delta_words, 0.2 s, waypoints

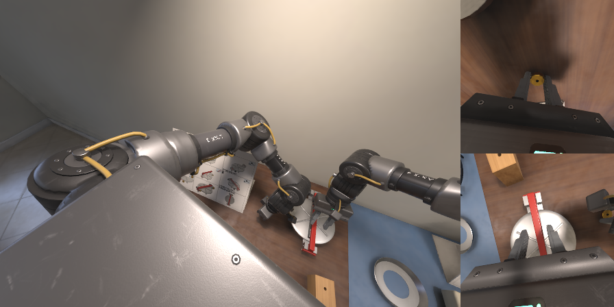R 344 633 158, -16 93 -34, -92 -1 40, 38. L 159 733 237, -11 98 14, -78 0 -63, 27. Base. Camera 749, 0 78 62, 100 0 0

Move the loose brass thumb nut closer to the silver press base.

R right 0 tipright 1 L down 1 near 1 tipaway 0 close 26 B500500500
